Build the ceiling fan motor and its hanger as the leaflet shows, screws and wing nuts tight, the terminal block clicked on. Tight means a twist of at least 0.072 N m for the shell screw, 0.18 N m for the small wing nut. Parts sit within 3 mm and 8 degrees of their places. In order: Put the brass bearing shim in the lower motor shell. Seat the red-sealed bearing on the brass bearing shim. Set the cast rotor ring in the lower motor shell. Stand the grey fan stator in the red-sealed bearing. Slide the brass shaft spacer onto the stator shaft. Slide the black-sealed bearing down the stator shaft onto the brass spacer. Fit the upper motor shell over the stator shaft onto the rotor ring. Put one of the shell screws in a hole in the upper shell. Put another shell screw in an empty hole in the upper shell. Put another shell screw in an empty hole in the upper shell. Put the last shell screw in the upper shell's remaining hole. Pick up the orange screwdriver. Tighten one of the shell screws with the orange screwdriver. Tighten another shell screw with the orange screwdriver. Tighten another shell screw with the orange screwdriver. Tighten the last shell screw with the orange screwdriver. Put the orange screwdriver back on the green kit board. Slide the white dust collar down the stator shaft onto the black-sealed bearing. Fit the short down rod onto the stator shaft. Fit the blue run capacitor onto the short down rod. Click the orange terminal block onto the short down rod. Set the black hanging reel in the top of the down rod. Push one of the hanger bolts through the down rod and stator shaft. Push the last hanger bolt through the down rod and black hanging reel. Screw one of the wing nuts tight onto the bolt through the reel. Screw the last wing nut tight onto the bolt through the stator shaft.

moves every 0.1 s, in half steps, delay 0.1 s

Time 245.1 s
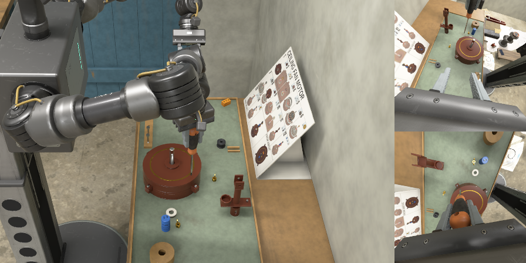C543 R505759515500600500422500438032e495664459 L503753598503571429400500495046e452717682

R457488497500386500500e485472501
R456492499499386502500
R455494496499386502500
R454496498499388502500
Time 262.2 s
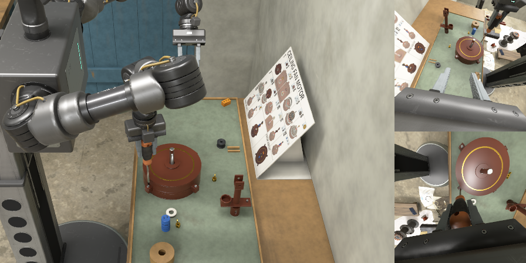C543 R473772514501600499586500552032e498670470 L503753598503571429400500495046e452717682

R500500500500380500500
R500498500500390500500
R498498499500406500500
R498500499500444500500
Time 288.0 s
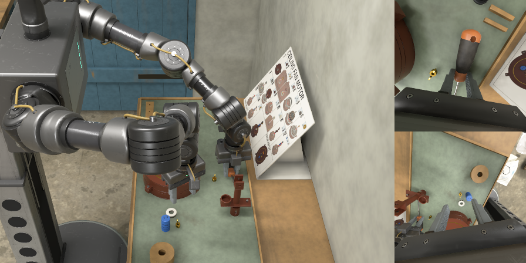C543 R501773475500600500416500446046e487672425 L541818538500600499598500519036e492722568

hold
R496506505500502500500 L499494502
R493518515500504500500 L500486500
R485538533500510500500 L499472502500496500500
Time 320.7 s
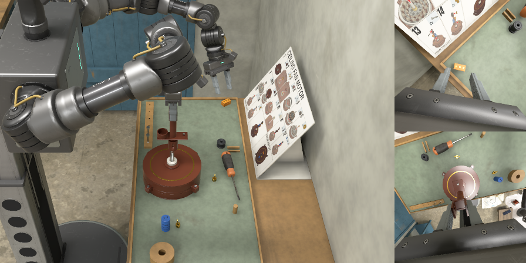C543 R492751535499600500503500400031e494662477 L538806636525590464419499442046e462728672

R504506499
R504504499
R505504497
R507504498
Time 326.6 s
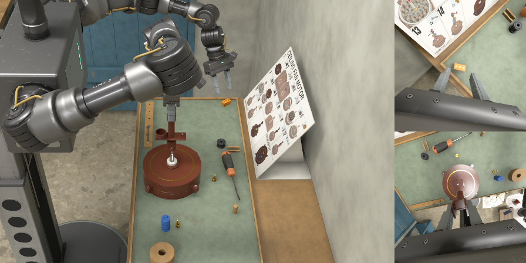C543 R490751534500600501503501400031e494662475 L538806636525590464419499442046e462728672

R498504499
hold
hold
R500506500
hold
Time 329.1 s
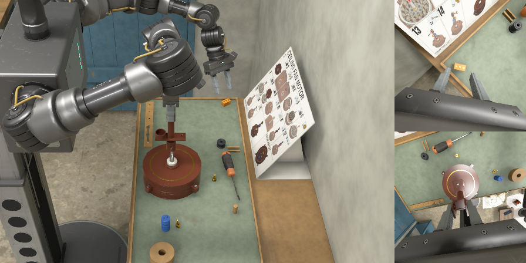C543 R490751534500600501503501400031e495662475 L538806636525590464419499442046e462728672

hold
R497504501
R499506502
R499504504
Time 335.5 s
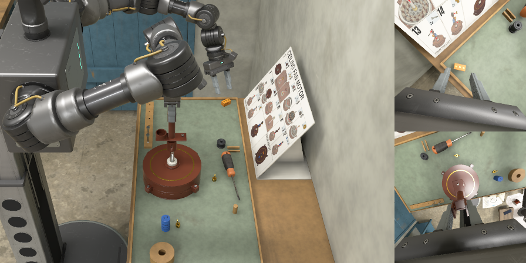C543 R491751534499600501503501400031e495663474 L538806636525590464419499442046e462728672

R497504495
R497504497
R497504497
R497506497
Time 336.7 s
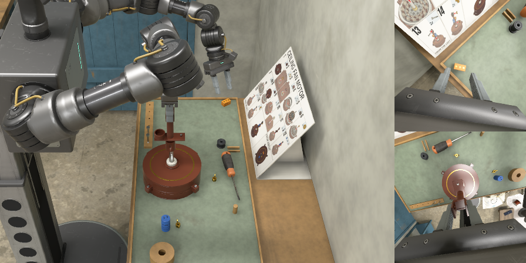C543 R489751534500600501503501400031e495662475 L538806636525590464419499442046e462728672

R496506501
R497504501
R497504503
hold
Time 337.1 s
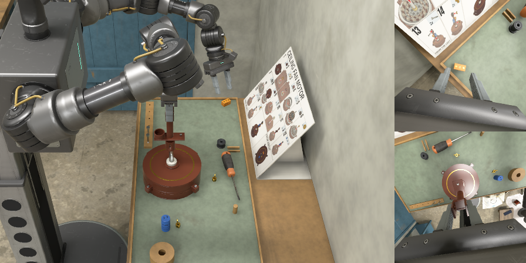C543 R489751534500600501503501400031e495662476 L538806636525590464419499442046e462728672

R497506503
R499504504
hold
hold
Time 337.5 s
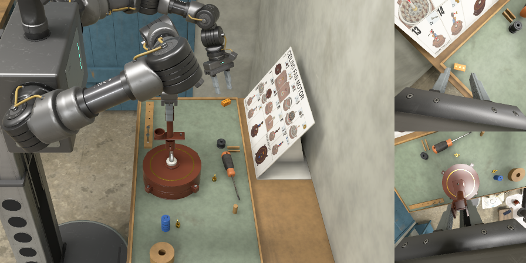C543 R489751535500600500503500400031e495662477 L538806636525590464419499442046e462728672

R499504502
R501504503
R503504503
hold
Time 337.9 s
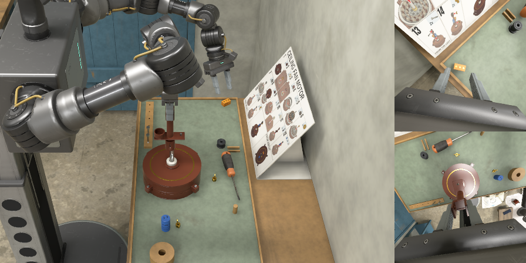C543 R489751535499600500503500400031e495662477 L538806636525590464419499442046e462728672

R501504504
R503504503
R506504502
hold
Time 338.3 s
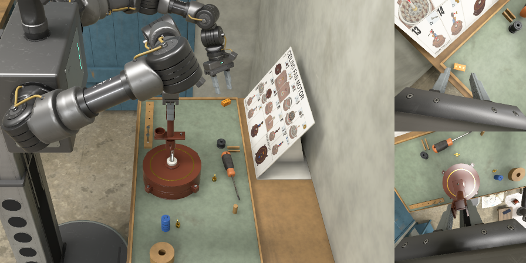C543 R490751536499600500503500400031e495662477 L538806636525590464419499442046e462728672

R504504501
R504504501
R506504500
hold
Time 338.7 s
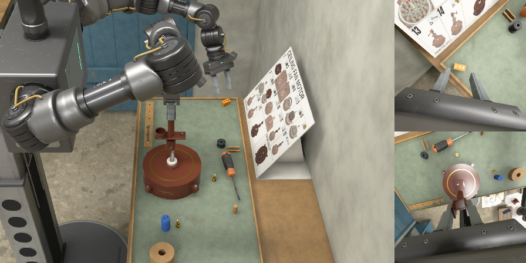C543 R490751536498600500503500400031e495663477 L538806636525590464419499442046e462728672

R504504499
R506504500
R507504498
hold
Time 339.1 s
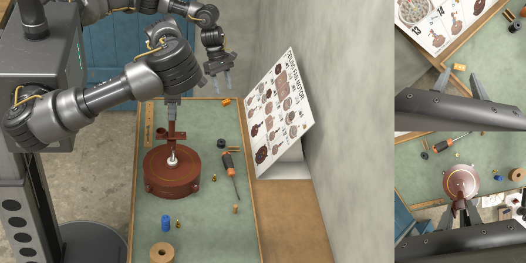C543 R491751535498600500503500400031e495663476 L538806636525590464419499442046e462728672

R503504497
R505504497
R505504497
R505504497
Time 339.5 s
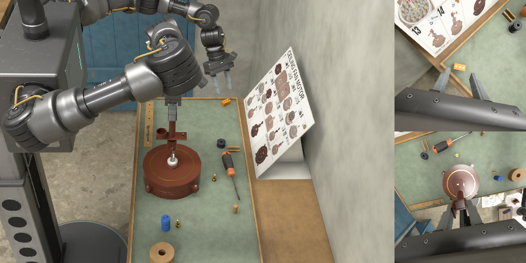C543 R491751535498600500503500400031e495663476 L538806636525590464419499442046e462728672

R503504497
R503504497
R504504495
hold
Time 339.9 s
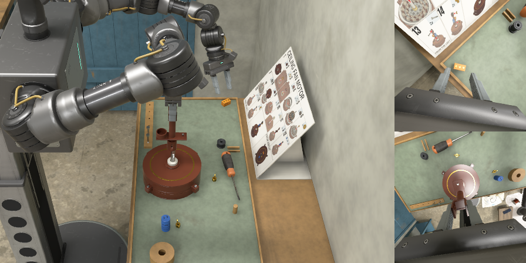C543 R491751534498600501503501400031e495663475 L538806636525590464419499442046e462728672

R504504495
hold
R501504496
R500504494
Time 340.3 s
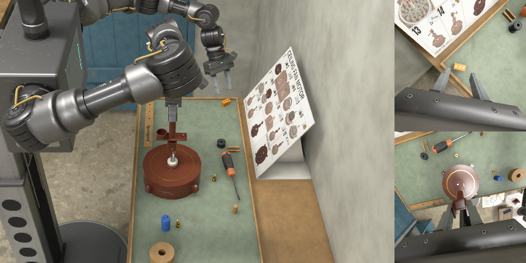C543 R491751534498600501503501400031e495663474 L538806636525590464419499442046e462728672

hold
R501504496
R499504496
hold
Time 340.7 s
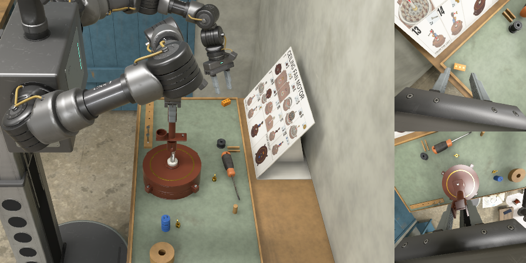C543 R491751534499600501503501400031e495663474 L538806636525590464419499442046e462728672

R500504494
R499504496
R497504495
hold
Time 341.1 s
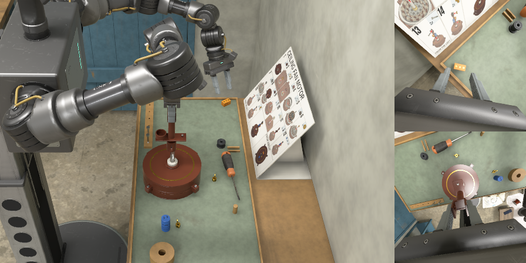C543 R490751533499600502503502400031e495663473 L538806636525590464419499442046e462728672

R499504496
R497504495
R497504497
hold
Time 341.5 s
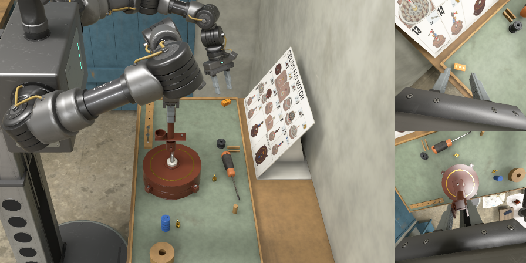C543 R490751533499600502503502400031e495663473 L538806636525590464419499442046e462728672

R497506497
R497504497
R498504499
R498504499
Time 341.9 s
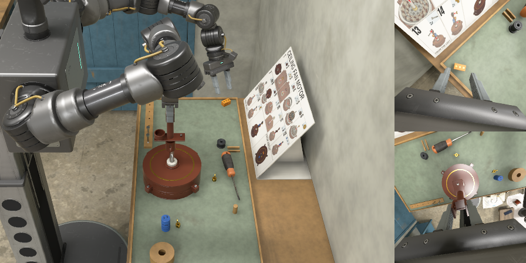C543 R490751533500600502503502400031e495663474 L538806636525590464419499442046e462728672

R497504497
R497504497
R496504499
R497504501
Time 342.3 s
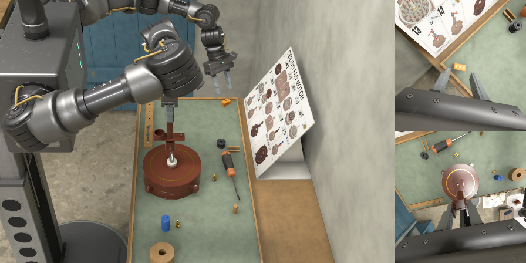C543 R489751534500600502503502400031e495663474 L538806636525590464419499442046e462728672

hold
R498506499
R496504501
R497504501
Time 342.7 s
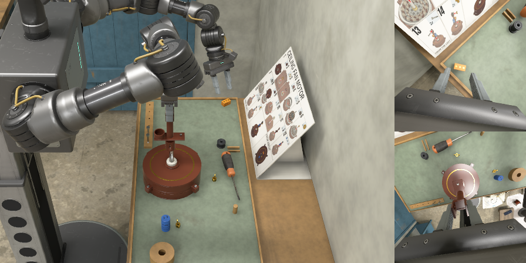C543 R489751534500600501503501400031e495663475 L538806636525590464419499442046e462728672

R497504501
R497504501
R499504502
R499504502
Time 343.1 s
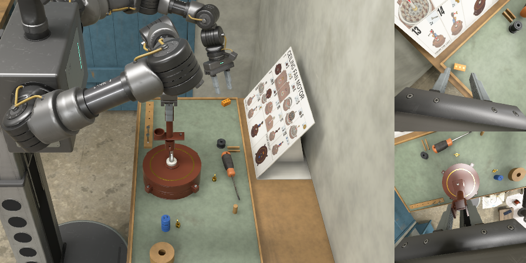C543 R489751535500600500503500400031e495662476 L538806636525590464419499442046e462728672

R499504502
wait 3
R498506499
R498508499
R498510499
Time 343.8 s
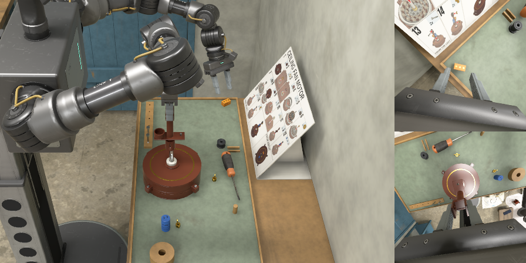C543 R489751535500600500503500400031e495662477 L538806636525590464419499442046e462728672

R498514499
R500498500501500503500
hold
hold
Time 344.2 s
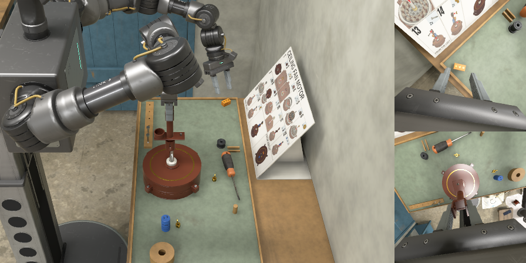C543 R489750535500600500503500400031e495663476 L538806636525590464419499442046e462728672

hold
hold
hold
R498500499
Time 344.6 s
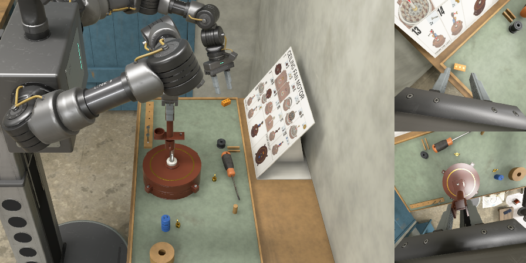C543 R489751535499600501503501400031e495663476 L538806636525590464419499442046e462728672

R498502499
R498504499
R498506499
hold
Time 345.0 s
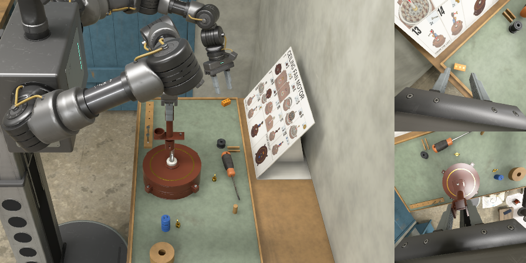C543 R489751535500600500503500400031e495663476 L538806636525590464419499442046e462728672

R500504500
R500504500501500503500
R503504499
hold
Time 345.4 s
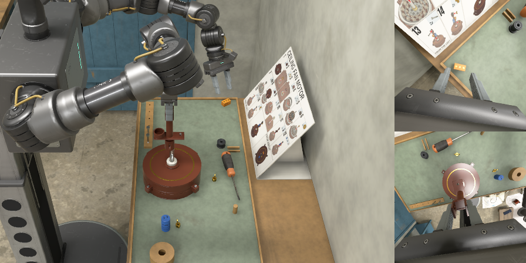C543 R489751535500600501503501400031e495663476 L538806636525590464419499442046e462728672

hold
R496504499
hold
hold
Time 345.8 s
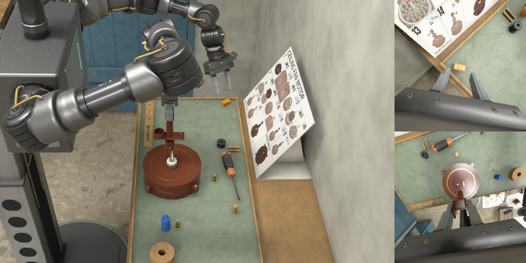C543 R489751535500600501503501400031e495663476 L538806636525590464419499442046e462728672

R496504501
R497504501
R499504504
hold
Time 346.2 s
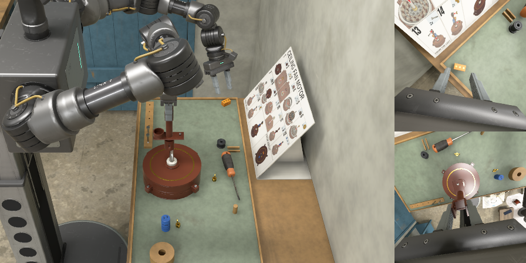C543 R489751535500600501503501400031e495663477 L538806636525590464419499442046e462728672

R501504503
hold
R502504501
R502504501
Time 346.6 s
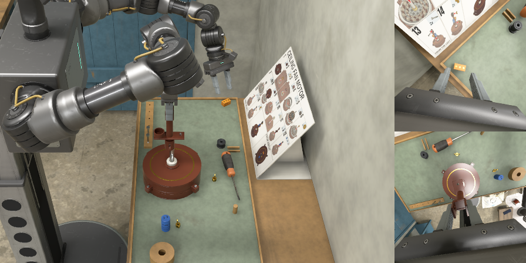C543 R489751535500600500503500400031e495663477 L538806636525590464419499442046e462728672

R503506499
R503504499
R503504497
R501504496
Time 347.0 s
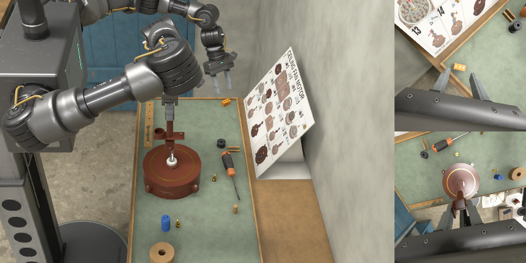C543 R489751535499600500503500400031e495663476 L538806636525590464419499442046e462728672

hold
R499504497
R497504497
R497506497
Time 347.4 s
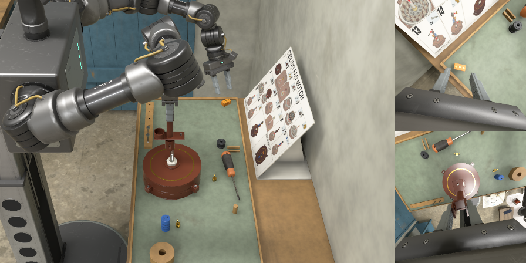C543 R489751535499600501503501400031e495663475 L538806636525590464419499442046e462728672

R497504497
R496504499
R496504499
R496504501
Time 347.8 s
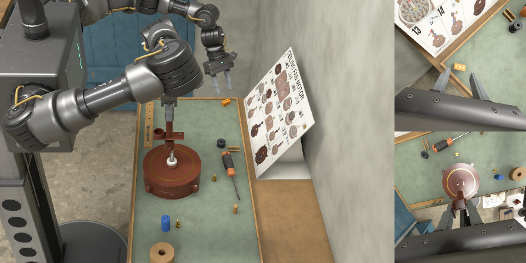C543 R489751535500600501503501400031e495663475 L538806636525590464419499442046e462728672

R495504503
hold
R497504503
R499504504
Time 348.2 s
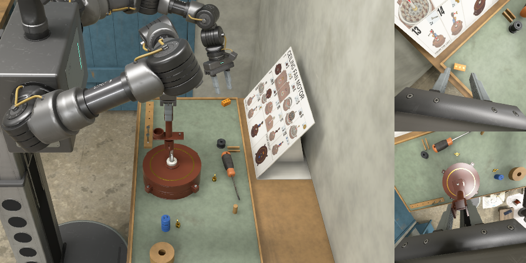C543 R488751535500600501503501400031e495663476 L538806636525590464419499442046e462728672

hold
R501504503
R501504504
hold
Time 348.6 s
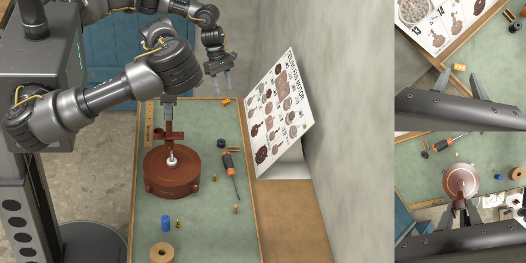C543 R489751535500600500503500400031e495663477 L538806636525590464419499442046e462728672

R499504502
R502504501
R503504503
R504504501
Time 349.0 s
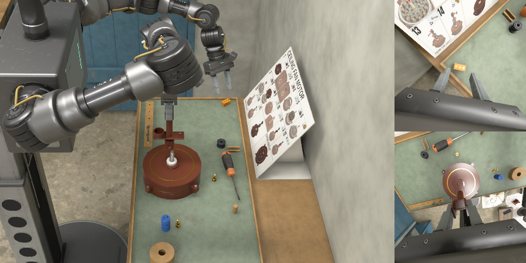C543 R489751536500600500503500400031e495663477 L538806636525590464419499442046e462728672

hold
R502504501
R504504499
hold
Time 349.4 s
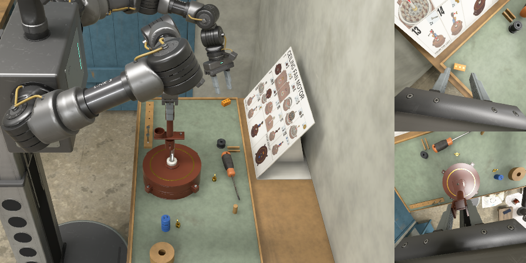C543 R489751535499600500503500400031e495663477 L538806636525590464419499442046e462728672

R503504499
R501504496
hold
R503504497
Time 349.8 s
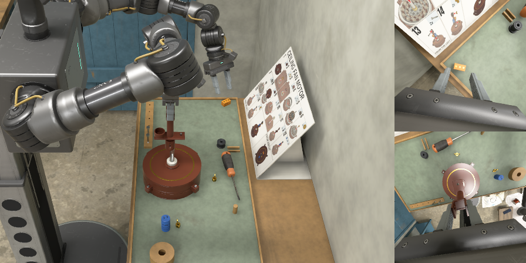C543 R490751535499600501503501400031e495663476 L538806636525590464419499442046e462728672

R501506496
R499504496
hold
R501504496
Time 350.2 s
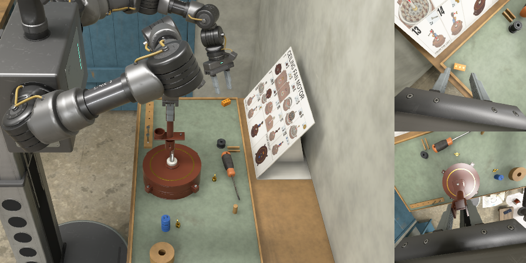C543 R489751535499600501503501400031e495663475 L538806636525590464419499442046e462728672

R499504496
R497506497
R495504496
hold
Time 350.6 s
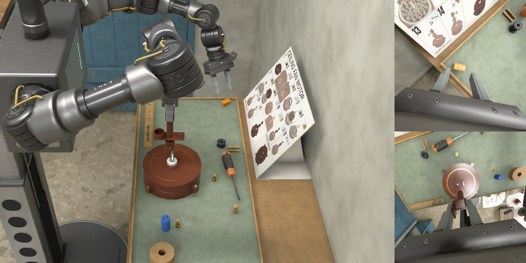C543 R489751534499600502503502400031e495663475 L538806636525590464419499442046e462728672

R496504499
hold
hold
R496506499
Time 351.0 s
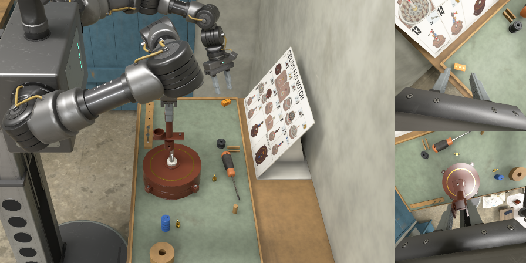C543 R489751534500600502503502400031e495663475 L538806636525590464419499442046e462728672

R494504500
R494504500
R495504503
hold
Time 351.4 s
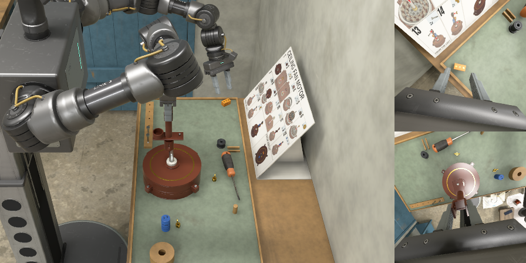C543 R488751535500600501503501400031e495663476 L538806636525590464419499442046e462728672

R497504501
R499504504
R497504503
R497504503
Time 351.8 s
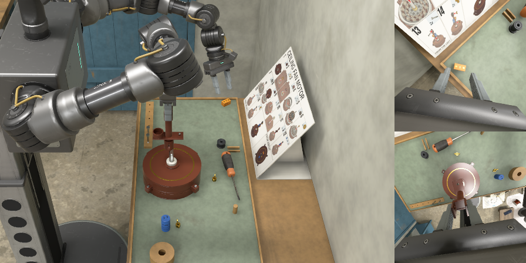C543 R488751535500600501503501400031e495663477 L538806636525590464419499442046e462728672

R499504504
R499504504
R499504504
R501504504
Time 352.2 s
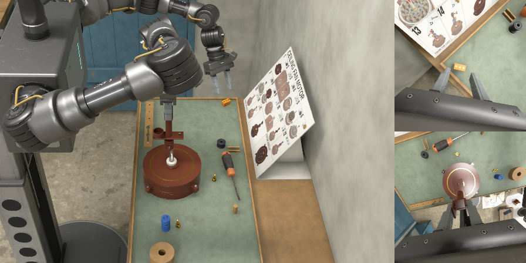C543 R488751536500600500503500400031e495663477 L538806636525590464419499442046e462728672

hold
hold
R501504504
R503504503
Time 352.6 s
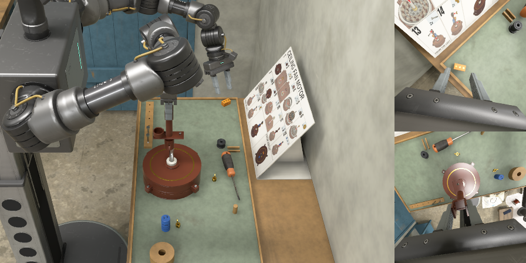C543 R489751536500600500503500400031e495663478 L538806636525590464419499442046e462728672

hold
hold
R504504501
hold
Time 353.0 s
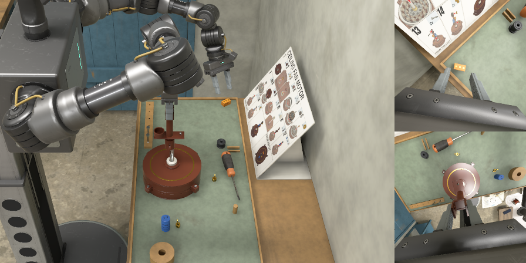C543 R489751536499600500503500400031e495663478 L538806636525590464419499442046e462728672

hold
R502504501
R504504499
hold
